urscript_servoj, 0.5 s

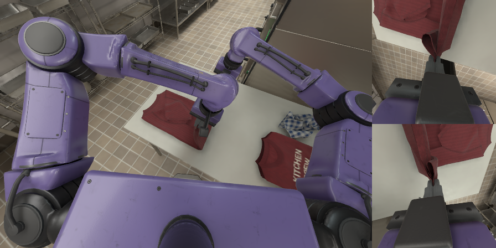R joints 92 35 95 86 -53 -104 -74, 567 -108 237, 6 18 -98, 36 92 19, 4. L joints 118 9 77 109 -38 -101 104, 353 -25 235, 6 17 -98, -36 -91 -19, 4. Torso joints 828. Base. Head 5 62. Camera 114 6 674, 47 4 -88, 9 -100 0
servoj([1.6024, 0.6074, 1.6628, 1.5079, -0.9228, -1.8169, -1.2960]) # right
rq_move(243) # right
servoj([2.0525, 0.1634, 1.3353, 1.9085, -0.6625, -1.7704, 1.8134]) # left
rq_move(243) # left
set_torso([0.828])
set_base([0.000, 0.000, 0.0000])
set_head([0.0881, 1.0835])

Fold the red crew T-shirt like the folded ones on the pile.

servoj([1.6036, 0.8067, 1.6622, 1.6511, -0.9209, -1.8205, -1.2411]) # right
rq_move(250) # right
servoj([2.0273, 0.0372, 1.3731, 1.8060, -0.6646, -1.7936, 1.7515]) # left
rq_move(251) # left
set_base([0.000, 0.000, 0.0924])
